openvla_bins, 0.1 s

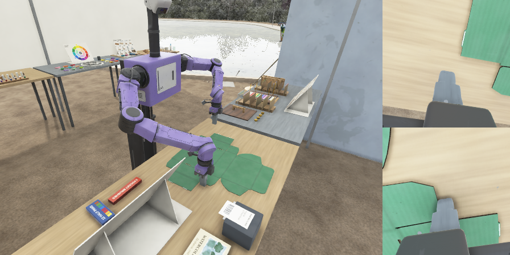R 57 269 1012, -3 88 48, -55 39 -74, 0. L 161 -36 1446, -3 87 48, -56 39 -73, 0. Base. Camera 1514, 3 -88 -48

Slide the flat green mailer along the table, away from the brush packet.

134 125 134 128 128 128 0 128 128 128 128 128 128 0 128 128 128
